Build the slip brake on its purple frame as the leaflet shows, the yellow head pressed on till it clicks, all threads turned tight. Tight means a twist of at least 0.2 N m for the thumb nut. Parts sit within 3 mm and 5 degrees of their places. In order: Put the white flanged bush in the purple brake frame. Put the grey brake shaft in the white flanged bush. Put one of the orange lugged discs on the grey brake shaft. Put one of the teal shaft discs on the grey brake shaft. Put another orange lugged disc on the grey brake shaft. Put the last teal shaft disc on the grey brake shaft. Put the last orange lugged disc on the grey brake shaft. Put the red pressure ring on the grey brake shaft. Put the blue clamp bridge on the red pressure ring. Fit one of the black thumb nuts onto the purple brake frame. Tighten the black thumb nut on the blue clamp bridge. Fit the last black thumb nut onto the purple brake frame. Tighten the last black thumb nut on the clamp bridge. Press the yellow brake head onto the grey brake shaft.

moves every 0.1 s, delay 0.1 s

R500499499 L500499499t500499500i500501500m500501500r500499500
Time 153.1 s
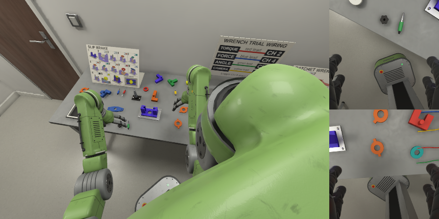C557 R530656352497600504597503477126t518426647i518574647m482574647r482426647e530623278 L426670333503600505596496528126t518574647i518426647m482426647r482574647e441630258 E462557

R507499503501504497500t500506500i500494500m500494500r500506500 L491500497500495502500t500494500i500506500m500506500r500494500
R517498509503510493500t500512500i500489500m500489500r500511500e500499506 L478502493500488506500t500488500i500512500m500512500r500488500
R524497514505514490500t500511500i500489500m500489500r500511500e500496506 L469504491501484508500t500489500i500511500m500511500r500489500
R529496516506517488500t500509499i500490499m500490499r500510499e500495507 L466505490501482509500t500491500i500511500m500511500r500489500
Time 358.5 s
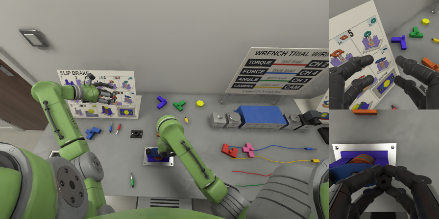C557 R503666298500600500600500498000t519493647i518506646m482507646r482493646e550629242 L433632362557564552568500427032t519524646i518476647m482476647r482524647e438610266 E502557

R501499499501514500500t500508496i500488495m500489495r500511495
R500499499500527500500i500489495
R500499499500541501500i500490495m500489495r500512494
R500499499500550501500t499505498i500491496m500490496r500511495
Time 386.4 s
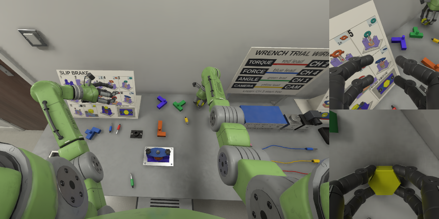C557 R559687385500600501569500572023t519482646i518520646m482521646r482480646e554607309 L433632361557564552568500427032t519524646i518476647m482476647r482524647e438609265 E502557

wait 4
R500498499
hold
hold
hold
R499491497500499500500
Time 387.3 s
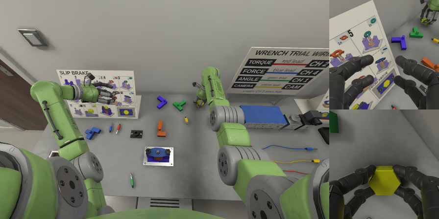C557 R559687385500600501569500572023t519482646i518520646m482521646r482480646e554607309 L433632361557564552568500427032t519524646i518476647m482476647r482524647e438609265 E502557

R497483495500496500500
R492479489500490500500
R486478481500483500500
R479479472499477500500
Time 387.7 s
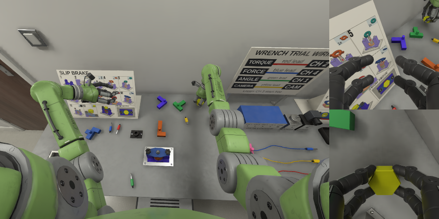C557 R557680382500600501561499579023t519482646i518520646m482521646r482480646e553608305 L433632361557564552568500427032t519524646i518476647m482476647r482524647e438609264 E502557

R473481466499473500500
R470483466499471500500
R469485471499470500500
R466487481499470500500e487504487
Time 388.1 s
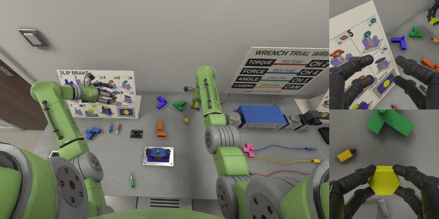C557 R545672369500600502526498597023t519482646i518520646m482521646r482480646e548613292 L433632361557564552568500427032t519524646i518476647m482476647r482524647e438609265 E502557

R464489490499470500500e486501496
R461489497498470500500e485498505 Le500500501
R457489501499470500500
R454490499499470500500
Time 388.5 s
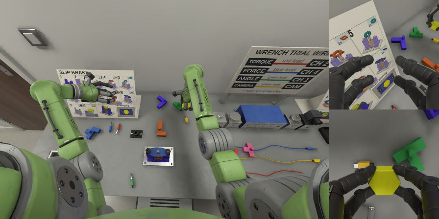C557 R529666366500600501481499598023t519482646i518520646m482521646r482480646e542613289 L433631361557564552568500427032t519524646i518476647m482476647r482524647e438608265 E502557

R451489494499471500500
R450490485500471500500
R450490477500471501500
R451491467500471501500
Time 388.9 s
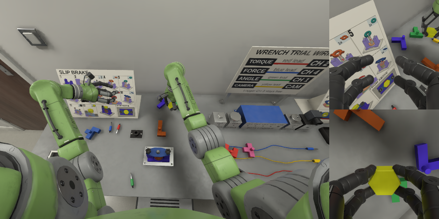C557 R507662362501600501440500580023t519482646i518520646m482521646r482480646e534611290 L433631361557564552568500427032t519524646i518476647m482476647r482524647e438608265 E502557

R454491459500472500500i501459476m501459477r501539478
R459493452500473500500i501459476m501459477r501539478
R465494448499474500500i501459476m501460477r501539478e493507472 Le500499501
R476495442499477500500i501459476m501460477r501539478e501508467
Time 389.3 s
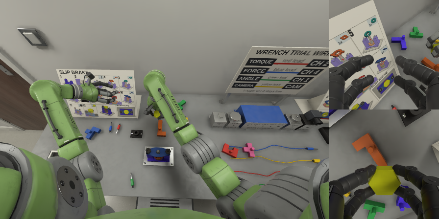C557 R488659344501600502413500549023t519482646i518520646m482521646r482480646e528612280 L433631361557564552568500427032t519524646i518476647m482476647r482524647e438608265 E502557

R487496439499480500500i501459476m501459477r501539478e509508463
R500498437499482500500i501459476m501459477r501539478
R509500438498485500500i501459476m501459477r501539478
R514501447498488500500i501459476m501459477r501539478
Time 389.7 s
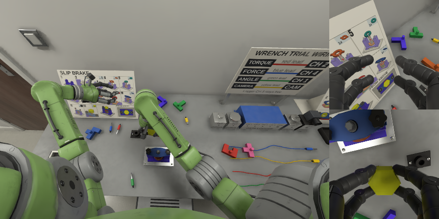C557 R484658318500600502402500521023t519482646i518520646m482521646r482480646e531617264 L433632361557564552568499427032t519524646i518476647m482476647r482524647e439608265 E502557

R515502457498490500500i501459476m501459477r501539478
R515504466499493500500i501459476m502459477r502539478
R514505474499495499500i502459476m502459477r502539478
R509503485499497499500i502459476m502459477r502539478
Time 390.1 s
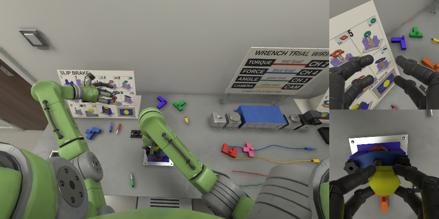C557 R489659301500600502400499507023t519482646i518520646m482521646r482480646e542619250 L433632362557564552568500427032t519524646i518476647m482476647r482524647e438608266 E502557

Ri502459476m502459477r502539478
Ri502459476m502459477r502539478
R501500499i502459476m502459477r502539478
R501500499499500500500i502459476m502459477r502539478
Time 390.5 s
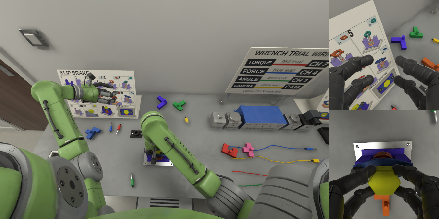C557 R490660298500600501400500505023t519482646i518520646m482521646r482480646e544619247 L433632362557564552568500427032t519524646i518476647m482476647r482524647e438608265 E502557

R503502498499499501500i502459476m502459477r502539478
R504505497499497502500i502459476m502459477r502539478
R503509497i502459476m502459477r502539478
R501510499i502459476m502459477r502539478
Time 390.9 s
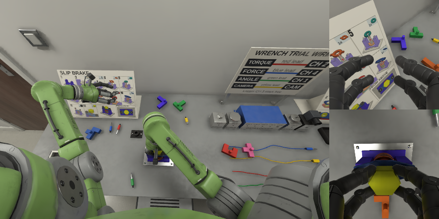C557 R491662298499600499400499502023t519482646i518520646m482521646r482480646e545620247 L433632362557564552568500427032t519524646i518476647m482476647r482524647e438608265 E502557

R501509500t498527487i502459476m502459477r502539478
R501508499i502459476m502459477r502539478
R501509499i502459476m502459477r502539478
R501510499i502460476m502460477r502539478
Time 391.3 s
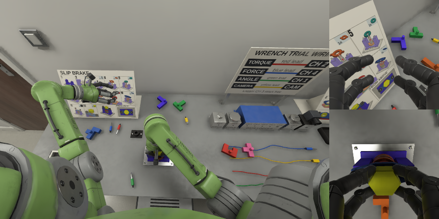C557 R491664298498600500400498502023t518481646i518520646m482521646r482480646e545622247 L433632362557564552568500427032t519524646i518476647m482476647r482524647e438608266 E502557

R502512499500500500500i502460476m502460477r502539478
R501512499i502460476m502460477r502539478
Rt500528485i500460477m500460478
hold
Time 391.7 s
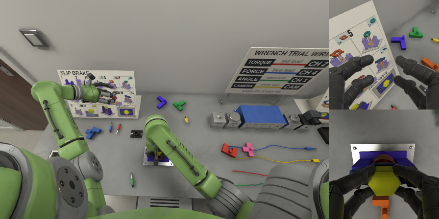C557 R491666299498600500400498502023t518481646i518520646m482521645r482480645e546623247 L433632362557564552568500427032t519524646i518476647m482476647r482524647e438608266 E502557

R502507499
R502503499
R501500499
R501496499
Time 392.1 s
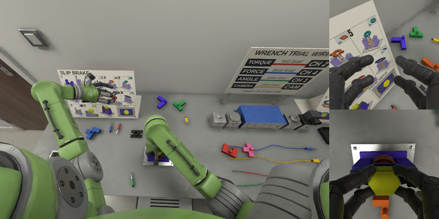C557 R491665298498600500400498502023t519482645i518520646m482521646r482480646e546623246 L433632362557564552568500427032t519524646i518476647m482476647r482524647e438608266 E502557

R501494499
R501492499
hold
hold
